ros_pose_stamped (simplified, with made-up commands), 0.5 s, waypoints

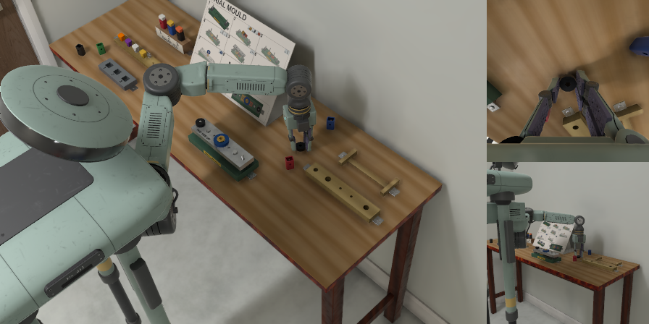R 751 31 25, -1 0 -100, 86 -50 -1, 28. Base. Camera -108 -880 1437, 37 53 -76, 75 -66 -9
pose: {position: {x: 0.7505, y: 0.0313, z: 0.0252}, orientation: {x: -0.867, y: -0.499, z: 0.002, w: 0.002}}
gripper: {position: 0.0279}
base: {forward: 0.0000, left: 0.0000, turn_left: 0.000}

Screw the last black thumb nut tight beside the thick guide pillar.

pose: {position: {x: 0.7437, y: 0.0337, z: 0.0586}, orientation: {x: -0.835, y: -0.549, z: 0.002, w: 0.002}}
gripper: {position: 0.0000}
